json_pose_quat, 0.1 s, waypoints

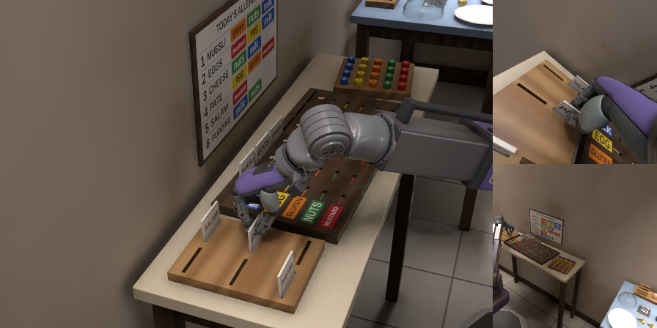R 609 433 50, 0 0 -100, 100 0 0, 3, tips 15 38 122, 24 55 121, 6 56 123, -8 31 79, -18 32 70. Base. Camera 278 1260 742, 32 -78 -54, -93 -37 -2
{"arm": {"position": [0.609, 0.433, 0.050], "rotation": [0.001, -0.708, -0.706, 0.000], "gripper": 0.003, "thumb": [0.015, 0.038, 0.122], "index": [0.024, 0.055, 0.121], "middle": [0.006, 0.056, 0.123], "ring": [-0.008, 0.031, 0.079], "little": [-0.018, 0.032, 0.070]}, "base": [0.000, 0.000, 0.000]}

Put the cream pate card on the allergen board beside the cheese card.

{"arm": {"position": [0.609, 0.433, 0.056], "rotation": [0.001, -0.705, -0.709, 0.000], "gripper": 0.000, "thumb": [0.016, 0.046, 0.119], "index": [0.024, 0.054, 0.121], "middle": [0.006, 0.052, 0.122], "ring": [-0.008, 0.031, 0.076]}}
